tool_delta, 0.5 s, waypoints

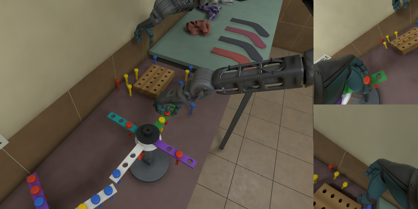R -57 549 956, 0 100 0, -88 0 47, 60, tips 15 9 124, 21 84 125, 4 84 125, -12 85 122. L 51 578 491, -1 100 1, 93 1 -38, 30, tips 15 -24 124, 24 -70 125, 6 -69 125, -10 -40 63. Base. Camera 797, 1 74 67, 100 -2 0

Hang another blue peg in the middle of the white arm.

Rt501500500i500500500m500500500r500500500 L523498481500500510505t500503500i500498500m500497500r500500502 B500500500
